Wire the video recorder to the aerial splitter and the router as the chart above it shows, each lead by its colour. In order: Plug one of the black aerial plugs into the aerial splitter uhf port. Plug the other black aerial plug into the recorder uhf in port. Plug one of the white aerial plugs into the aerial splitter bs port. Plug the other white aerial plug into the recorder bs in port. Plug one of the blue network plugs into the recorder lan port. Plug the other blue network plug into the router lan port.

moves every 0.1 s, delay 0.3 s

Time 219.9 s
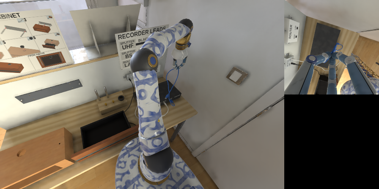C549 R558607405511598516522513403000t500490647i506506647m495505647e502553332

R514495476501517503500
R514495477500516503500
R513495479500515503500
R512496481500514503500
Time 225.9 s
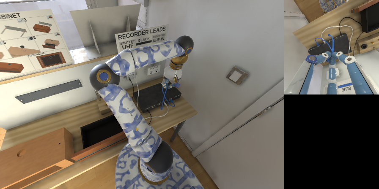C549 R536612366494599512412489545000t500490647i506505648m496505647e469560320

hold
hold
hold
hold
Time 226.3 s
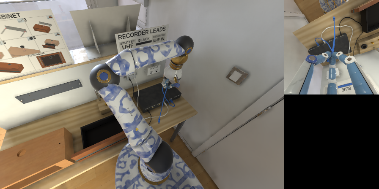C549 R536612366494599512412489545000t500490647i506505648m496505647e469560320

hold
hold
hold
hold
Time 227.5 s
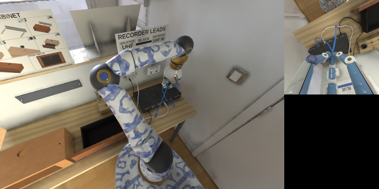C549 R536612366494599512412489545000t500490647i506505648m496505647e469560320

hold
hold
hold
hold
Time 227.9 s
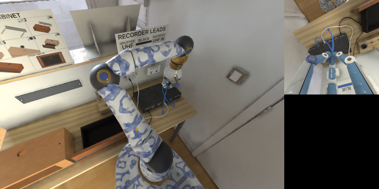C549 R536612366494599512412489545000t500490647i506505648m496505647e469560320

hold
hold
hold
hold
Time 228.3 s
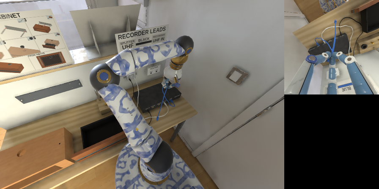C549 R536612366494599512412489545000t500490647i506505648m496505647e469560320

R503500499500498500500
R507499497500495499500
R514498493501491499500
R518498491501487498500
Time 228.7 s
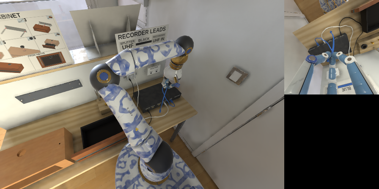C549 R536612366494599512411489545000t500490647i506505648m496505647e469560320

R522498490501484498500
R522497490501483498500
R523497489501483497500
R523497489501483497500
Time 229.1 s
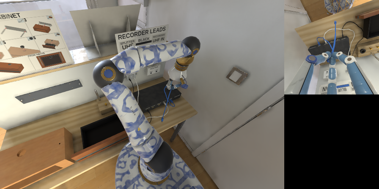C549 R544611363493599512404490527000t500490647i506505648m496505647e475555320

R523498492501483497500
R523498495501483497500
R521498500501484496500
R521498505501484495500
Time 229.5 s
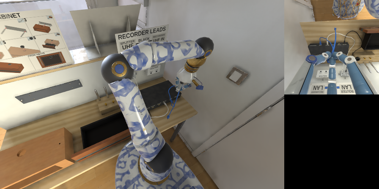C549 R553610359493599512400493505000t500490647i506505648m496505647e482550318

R521498507501484494500
R521498508502484494500
R521499508502484494500
R521499509502484495500
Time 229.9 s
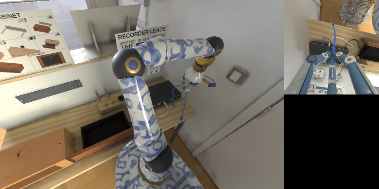C549 R564609360496599512403499477000t500490647i506505648m496505647e492545317

R521498509502484495500
R521498508502485494500
R520498508502484494500
R520499509502484494500
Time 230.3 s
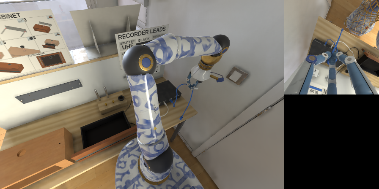C549 R572609363500599514410506456000t500490647i506505648m496505647e498544318

R520499509501484494500
R517499509501484495500
R511498512501484495500
R505498514500484494500
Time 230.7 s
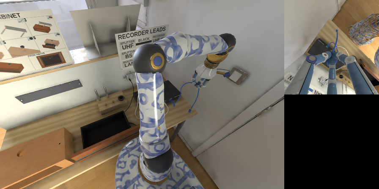C549 R581609367504599517424514436000t500490647i506505648m496505647e505543319

R499499515499484494500
R497499516499484494500
R496498517499484494500
R496498517498484494500
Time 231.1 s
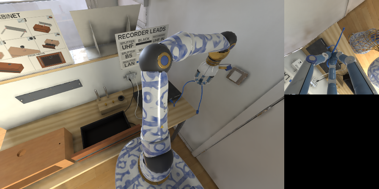C549 R585608372507598518443519420000t500490648i506505648m496505647e510544321

R496499517498484495500
R496499517499484495500
R496499517499484494500
R496498517498484494500
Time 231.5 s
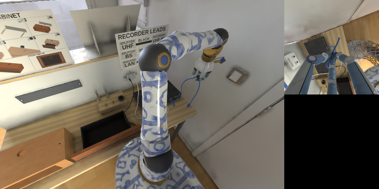C549 R583608380512598517466520408000t500490648i506505648m496505647e509545322

R495499517498484495500
R494499517499484495500
R491500520499485495500
R487501523498486496500
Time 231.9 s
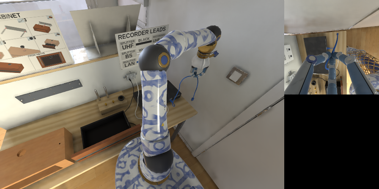C549 R581607388515597518494519402000t500490648i506505647m496505647e509547325

R483502527498486497500
R481503528498487497500
R480503529498487497500
R479503529498487498500
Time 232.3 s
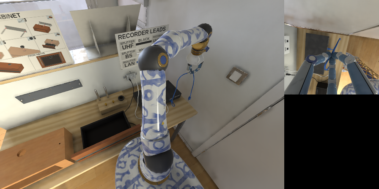C549 R577607396517597518514516402000t500490648i506505647m496505647e509548327

R477504527498488499500
R474504524499491499500
R471504520499493500500
R469504515498495502500
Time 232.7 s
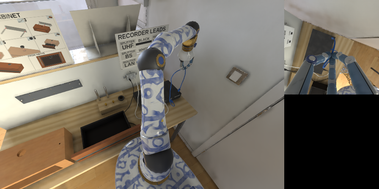C549 R568609409517597518533511406000t500490648i506505647m495505647e508553332

R469505513497497503500
R471505511497498502500
R478504508498499502500
R486502505
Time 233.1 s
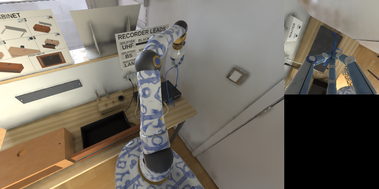C549 R553611417514598516542508410000t500490648i506505647m495505647e505558337

R493500502500499501500
R497500501
hold
hold
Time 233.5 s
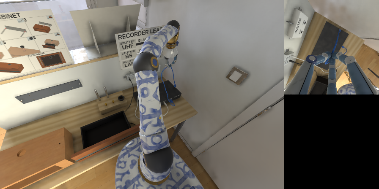C549 R546612420513598514543507410000t500490648i506505647m495505647e503560338

hold
R496501498
R490503495500500501500
R481505491499500501500
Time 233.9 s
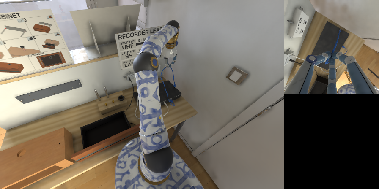C549 R546613420512598514544507410000t500490648i506505647m495505647e503560338

R475507488499500502500
R473512487498500502500
R474516487498500502500
R476522488498500502500
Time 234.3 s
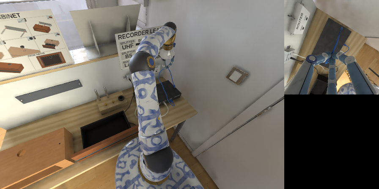C549 R540614417511598514544508410000t500490648i506505647m495505647e500558336

R479526489498500502500
R481527490498500501500
R481528490498501501500
R480528489498501501500
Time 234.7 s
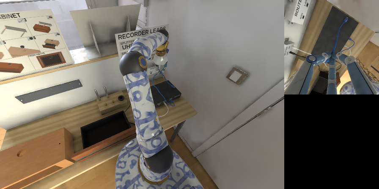C549 R529623412508599511544507410000t500490648i506505647m495505647e493555331

R480529489498500502500
R481529490497500502500
R482529491497500502500
R484530491
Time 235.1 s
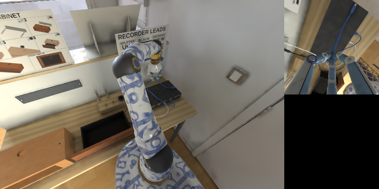C549 R521635407506599509543505410000t500490648i506505647m495505647e487556328

R485531491498500502500
R486531492497500502500
R487531492497500502500
R487531492498500502500
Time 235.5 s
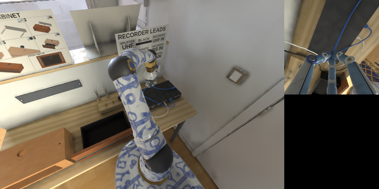C549 R513648403504600505543503410000t500490648i506505647m495505647e483558328

R488531492
R490527495499500501500
R492523496
R495519497
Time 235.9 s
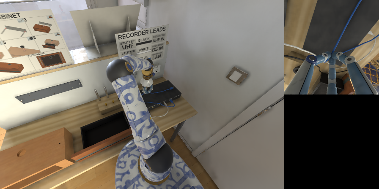C549 R507662399501600501543501410000t500490648i506505647m495505647e480562331

R497516498
R499511499
R499507499
R500504499
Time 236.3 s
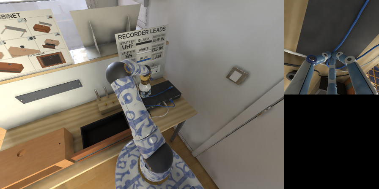C549 R504672398500600500543500410000t500490648i506505647m495505647e478566333

R500501500
hold
hold
Rm516488488
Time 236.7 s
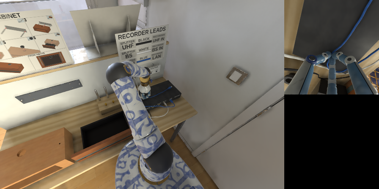C549 R504675397500600500543500410000t500490648i506505647m495505647e477568334

Rt500509494i490492492m509492492
Rt500497497i503500497m496500497
Rt500488499i513505499m486506499
Rt500488500i514507500m484507501
Rt500489501i513507501m483507502
Rt500496500i506503501m493503501
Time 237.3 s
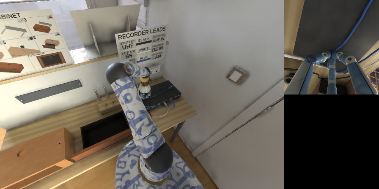C549 R504675397500600500543500410002t500489647i506505646m495505646e477568334

Ri502501500m499501500
Rt500501500
Rt500501500i499500500
hold
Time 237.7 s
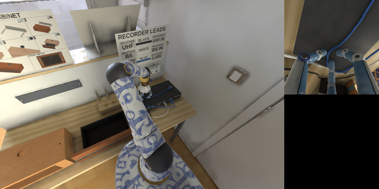C549 R504675397500600500543500410032t500476647i520512646m479512646e477568334

R500499500
R500498500
R500496500
R500493500
R500483500
R500474500
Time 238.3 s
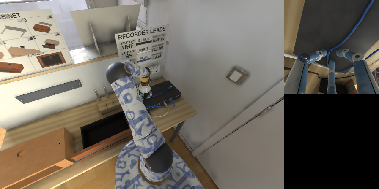C549 R504674397500600500543500410030t500477646i520512646m480512646e477567334

R500474500
R500481500499500500500
R500490500
hold
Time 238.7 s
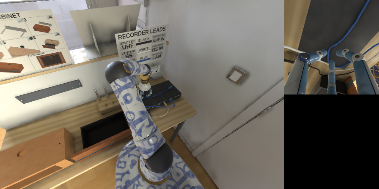C549 R504666398500600501543501409030t500477646i520512646m480512646e478563331

R500499500
hold
Rt500502500i498498500m502499500
R502499503501502501500i498499499
